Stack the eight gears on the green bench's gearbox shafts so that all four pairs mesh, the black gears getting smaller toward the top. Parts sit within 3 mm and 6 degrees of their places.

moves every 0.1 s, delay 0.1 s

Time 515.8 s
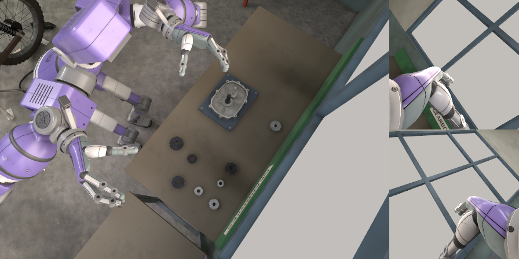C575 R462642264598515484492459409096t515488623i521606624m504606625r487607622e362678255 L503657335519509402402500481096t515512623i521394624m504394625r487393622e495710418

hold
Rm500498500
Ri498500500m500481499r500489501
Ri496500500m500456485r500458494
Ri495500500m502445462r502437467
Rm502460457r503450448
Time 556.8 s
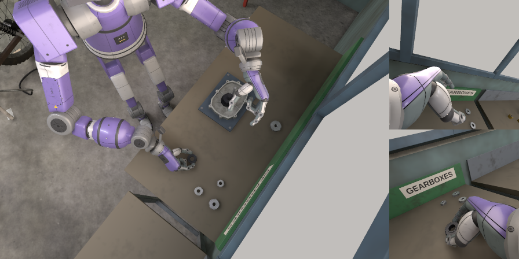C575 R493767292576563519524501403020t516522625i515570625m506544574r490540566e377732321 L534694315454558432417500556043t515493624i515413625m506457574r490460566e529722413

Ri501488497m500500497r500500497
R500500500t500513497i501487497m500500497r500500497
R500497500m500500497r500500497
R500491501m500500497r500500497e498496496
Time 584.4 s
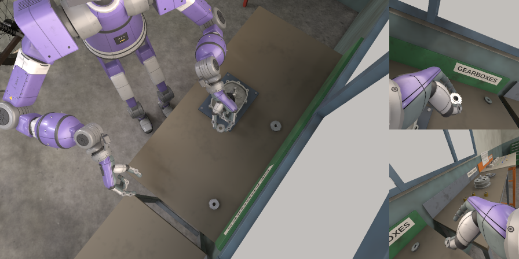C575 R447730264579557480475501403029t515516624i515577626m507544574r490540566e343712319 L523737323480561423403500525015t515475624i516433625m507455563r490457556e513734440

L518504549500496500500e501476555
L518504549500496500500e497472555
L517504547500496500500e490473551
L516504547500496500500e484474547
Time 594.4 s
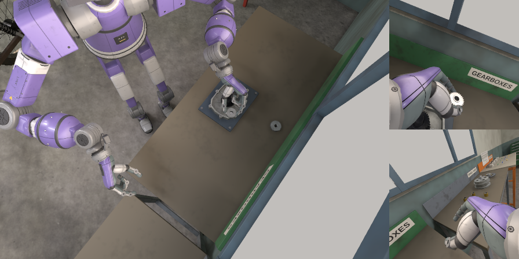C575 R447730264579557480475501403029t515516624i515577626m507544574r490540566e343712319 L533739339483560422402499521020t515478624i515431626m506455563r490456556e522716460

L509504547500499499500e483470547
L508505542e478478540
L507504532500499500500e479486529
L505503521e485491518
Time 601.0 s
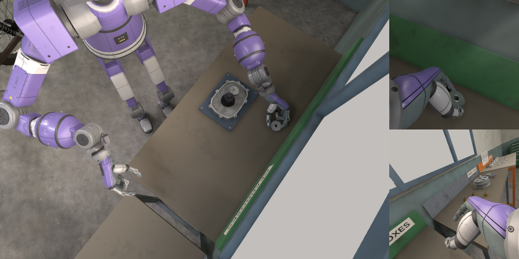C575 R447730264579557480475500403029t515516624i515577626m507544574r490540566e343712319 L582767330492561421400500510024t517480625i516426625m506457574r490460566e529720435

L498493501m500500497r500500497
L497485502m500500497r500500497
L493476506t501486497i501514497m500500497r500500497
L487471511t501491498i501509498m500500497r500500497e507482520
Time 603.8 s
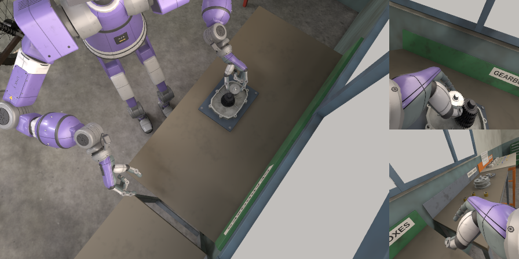C575 R447730264579557480475500403029t515516624i515577626m507544574r490540566e344712319 L536748362492562422401500511024t515479624i515425626m506455563r490457555e513706476

Lt500502500
Lt500502500i501499500
Lt500503500i500499500
Lt500506500i500495500m500500502r500501502
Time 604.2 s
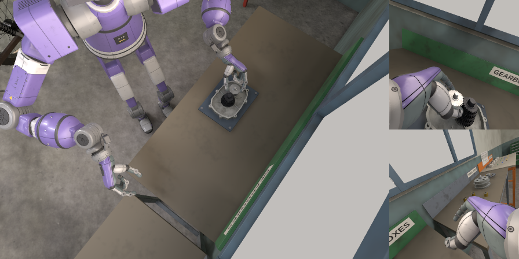C575 R447730264579557480475500403029t515516624i515577626m507544574r490540566e343712319 L536749362491562422401500511027t515481624i515423626m506455563r490457555e513707476

Lt500506500i500495500m500501506r500501505
Li500497500m500500506r500503506
Lm500500506r500502506
L501493503i500501500m500500505r500501505
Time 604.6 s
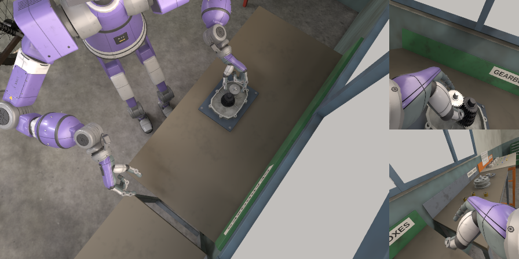C575 R447730264579557480475500403029t515516624i515577626m507544574r490540566e343712319 L536749362491562422401500511035t515487624i515418626m506456569r490460562e513707476

L501485507m500501504r500500504
L504479513m500500503
L510477517
L522481506500498500500m500500501e507480504
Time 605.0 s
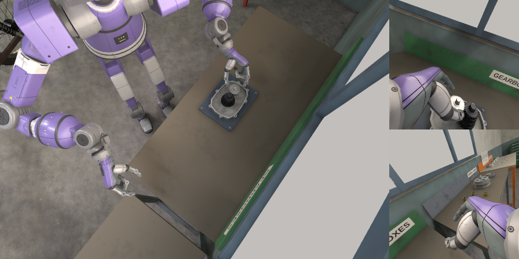C575 R447730264579557480475500403029t515516624i515577626m507544574r490540566e343712319 L538740367491562422401500511035t515487624i515419626m506456574r490460566e512699481

L535488489499496500500e523488486
L543493476498495500500e532493474
L543495473498495500500e533491470
L543495474499494500500e532488468
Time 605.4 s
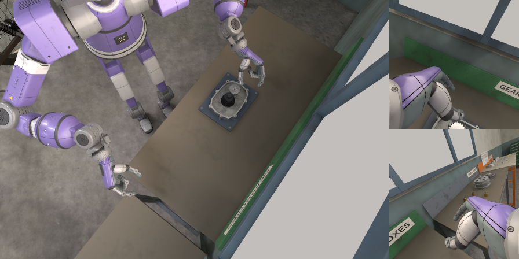C575 R447730264579557480475500403029t515516624i515577626m507544574r490540566e343712319 L553737361495560420400499505034t515487624i515419626m506456574r490460566e520695476

L541493476499494500500e530481468
L530488488498492499500e517487481
L514484503497491499500e500501499
L498487511498493500500
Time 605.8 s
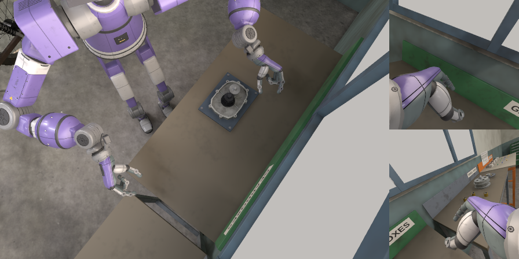C575 R447730264579558480475501403029t515516624i515577626m507544574r490540566e344712319 L568732354505558419400500493034t515487624i515419626m506456574r490460566e531690465

L492492513
L493497508500499500500
L497499503
hold
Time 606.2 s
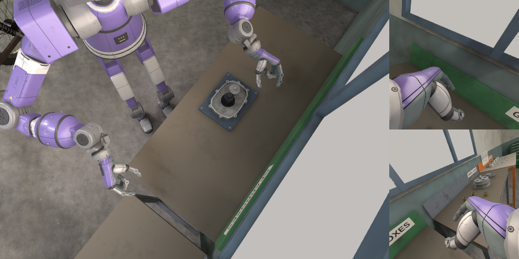C575 R447730264579557480475500403029t515516624i515577626m507544574r490540566e343712319 L566729358508557418400500490034t515487624i515419626m506456574r490460566e528693468

hold
hold
hold
hold
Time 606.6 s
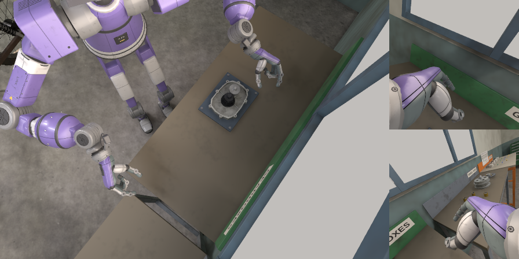C575 R447730264579557480475500403029t515516624i515577626m507544574r490540566e343712319 L566729358508557418400500490034t515487624i515419626m506456574r490460566e528693468

hold
hold
hold
hold
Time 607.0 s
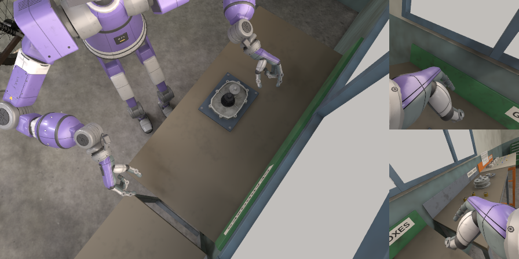C575 R447730264579557480475500403029t515516624i515577626m507544574r490540566e343712319 L566729358508557418400500490034t515487624i515419626m506456574r490460566e528693468

done
